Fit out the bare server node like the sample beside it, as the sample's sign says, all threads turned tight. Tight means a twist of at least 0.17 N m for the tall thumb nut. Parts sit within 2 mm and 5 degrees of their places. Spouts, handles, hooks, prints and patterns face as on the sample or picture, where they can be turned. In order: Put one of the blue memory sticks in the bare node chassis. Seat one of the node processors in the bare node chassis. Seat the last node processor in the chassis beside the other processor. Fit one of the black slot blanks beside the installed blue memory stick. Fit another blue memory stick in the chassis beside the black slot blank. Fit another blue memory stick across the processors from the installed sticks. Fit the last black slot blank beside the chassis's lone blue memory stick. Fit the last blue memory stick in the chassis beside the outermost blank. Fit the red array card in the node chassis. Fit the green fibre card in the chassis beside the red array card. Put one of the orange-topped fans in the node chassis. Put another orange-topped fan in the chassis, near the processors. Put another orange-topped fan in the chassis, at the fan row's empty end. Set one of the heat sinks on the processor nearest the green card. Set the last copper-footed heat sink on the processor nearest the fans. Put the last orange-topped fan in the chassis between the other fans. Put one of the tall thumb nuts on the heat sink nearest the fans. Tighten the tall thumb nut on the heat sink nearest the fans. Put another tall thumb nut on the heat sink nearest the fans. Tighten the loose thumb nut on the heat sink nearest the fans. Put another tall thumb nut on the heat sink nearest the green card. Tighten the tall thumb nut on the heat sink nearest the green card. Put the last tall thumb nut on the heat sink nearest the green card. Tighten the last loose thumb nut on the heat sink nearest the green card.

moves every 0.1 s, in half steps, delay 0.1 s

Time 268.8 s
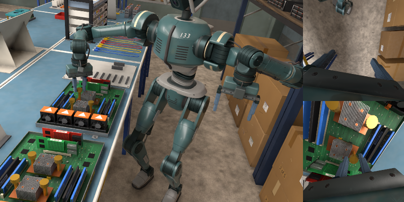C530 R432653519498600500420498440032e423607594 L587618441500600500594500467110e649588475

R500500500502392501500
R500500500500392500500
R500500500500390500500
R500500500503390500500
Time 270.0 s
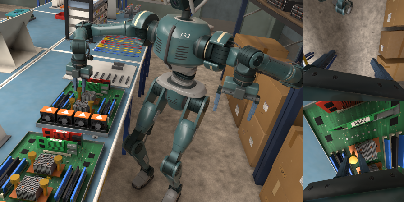C530 R431653519498600500598502480024e422603594 L587618441500600500594500467110e649588475

R500500500500602500500
R500500500497610500500
R500500500497610500500
R500500500498610499500
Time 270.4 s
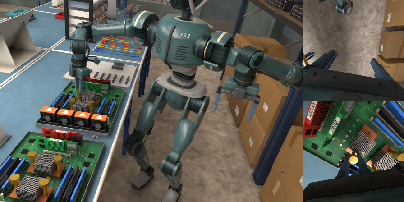C530 R431653519498600500562501422024e422604594 L587618441500600500594500467110e649588475

R500500500498610499500
R500500500497608500500
R500500500497608500500
R500500500497610500500
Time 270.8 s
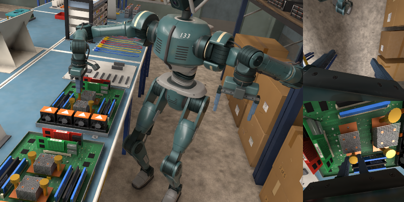C530 R432653519498600501485500401024e423606594 L587618441500600500594500467110e649588475

R500500500497610500500
R500500500497610500500
R500500500497610500500
R500498500499610502500
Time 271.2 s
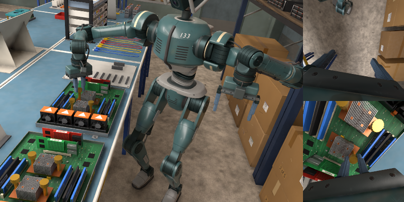C530 R432653519499600501417499445024e423607594 L587618441500600500594500466110e649588475

R500498500499608502500
R500498500499608502500e499498504
R500498500498610503500
R502498501498610503500
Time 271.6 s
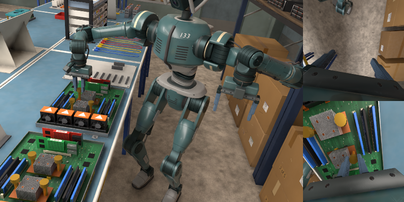C530 R431653519499600500406499534024e423608594 L587618441500600500594500466110e649588475

R502498501499608502500
R502498501499608502500
R502498501499610502500
R502498501500610500500
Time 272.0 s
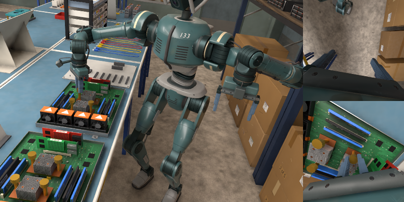C530 R431653519498600500452499588024e424610594 L587618441500600500594500466110e649588475

R502498501500610500500
R502498501499608502500
R500498500497608500500
R500498500497610500500
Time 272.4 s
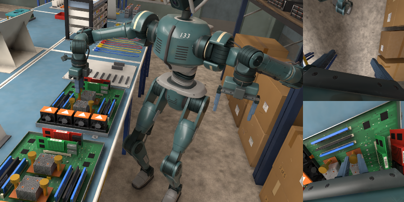C530 R431653519498600501532500595024e424612593 L587618441500600500594500467110e649588475

R501498498497610500500
R501498498497602500500
R501498498497564500500
hold
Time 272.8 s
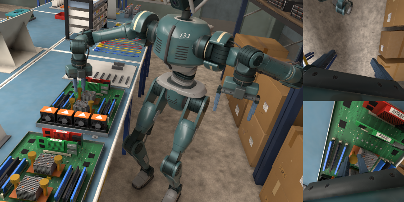C530 R431654519499600501589501546024e425614593 L587618441500600500594500466110e649588475

hold
hold
R500498500499454502510
R500498500499408502507
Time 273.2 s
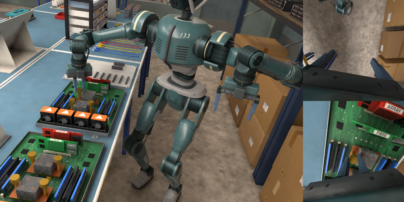C530 R432653519498600501584501555028e425614593 L587618441500600500594500466110e649588475

R500500500500392500500
R500502500500392500500
R500502500500390500500
R500500500502390501500
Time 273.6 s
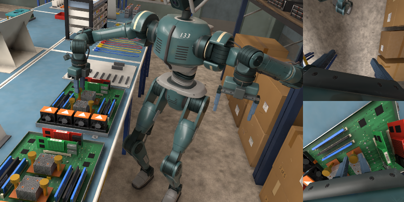C530 R432653519498600500527501596031e424612593 L587618441500600500594500466110e649588475

R500500500502392501500
R499500502503392500500
R499500502501390498500e496484502
R500500500500390500500
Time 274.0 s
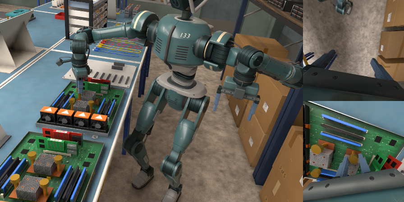C530 R432653519498600501447498585031e424611593 L587618441500600500594500467110e649588475

R500500500500390500500
R500500500503390500500
R500500500502392501500
R503500500500392500500
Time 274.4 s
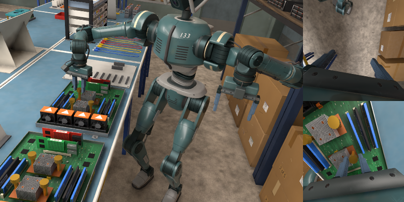C530 R431653519498600501402498518031e423608594 L587618441500600500594500466110e649588475

R500500500501390498500
R500500500501390498500
R500500500500392500500
R500500500502392501500
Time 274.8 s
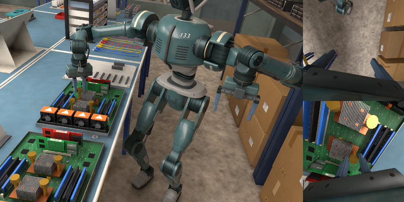C530 R432653519498600500420499440031e423607594 L587618441500600500594500466110e649588475

R500500500502390501500
R500500500501390498500
R500500500501392498500
R500500500500392500500
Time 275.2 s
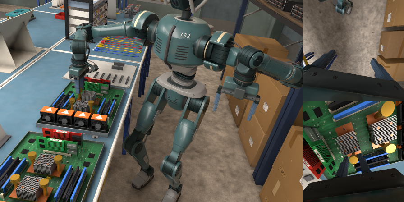C530 R432653519498600500500500400031e423606594 L587618441500600500594500467110e649588475

R500500500500390500500
R500500500502390501500
R500500500502392501500e497486500
R500500500503390500500
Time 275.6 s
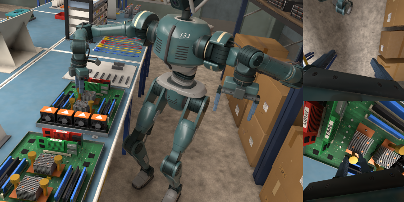C530 R432653519498600500574502433031e422604594 L587618441500600500594500467110e649588475

R499500502501390498500
R500500500500406500469
R500500500500482500500
R500500500500564500500
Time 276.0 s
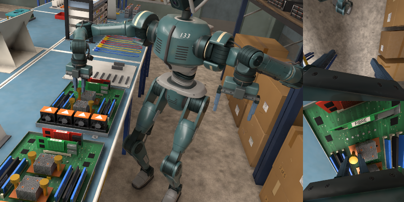C530 R431653519498600500598502480024e422603594 L587618441500600500594500467110e649588475

R501500498500604500500
R500500500500610500500
R500500500499610502500
R500500500499610502500
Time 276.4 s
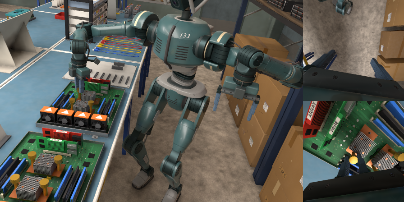C530 R432653519498600501563502422024e422604594 L587618441500600500594500466110e649588475

R500500500497608500500
R500500500497608500500
R500500500497610500500
R500500500497610500500
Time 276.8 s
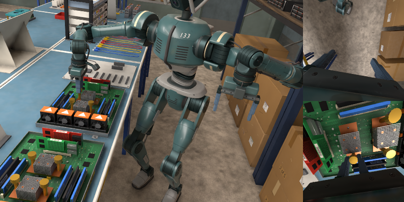C530 R432653519498600501485500401024e423606594 L587618441500600500594500467110e649588475

R500500500499610502500
R500500500499610502500
R499500502499610502500
R499500502499610502500e500498500
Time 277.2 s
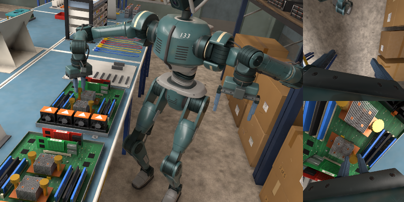C530 R432654519499600501411499454024e423608593 L587618441500600500594500466110e649588475

R499500502498608503500
R500500500498608503500
R502500501499610502500
R502500501499610502500
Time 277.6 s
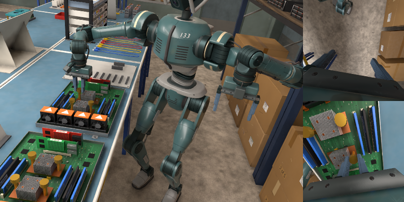C530 R431654519499600500406499534024e423609594 L587618441500600500594500466110e649588475

R502500501499610502500
R502500501499610502500
R502500501499608502500
R502500501500610500500
